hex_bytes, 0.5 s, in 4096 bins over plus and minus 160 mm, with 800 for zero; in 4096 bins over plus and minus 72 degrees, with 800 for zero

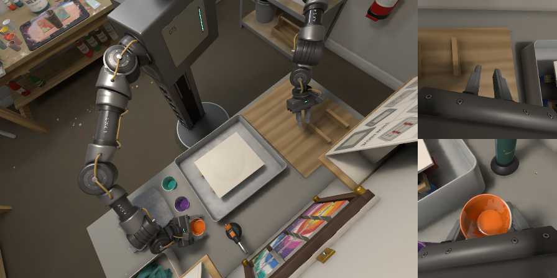R -152 887 -46, 68 71 19, 27 0 -96, 66. L 303 770 367, 20 82 -54, -94 0 -35, 24. Base. Camera 915, -13 92 37, 99 14 0

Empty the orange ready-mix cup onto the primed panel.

7FD806802803802800738800800800800800800C8D800800800
